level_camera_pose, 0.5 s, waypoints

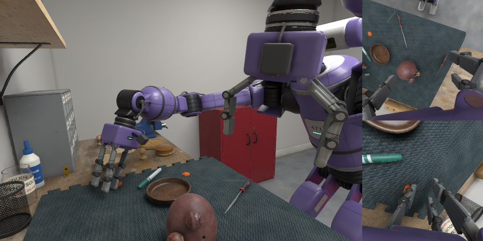R -226 285 556, -28 90 -34, -56 -44 -70, 34. L 136 112 320, -8 99 11, 81 13 -58, 128. Camera 327, -1 20 98, 100 5 0
R444571389472590466444456430034 L534528330492599511581513442128

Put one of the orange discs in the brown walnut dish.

R448568392486598483439478423034
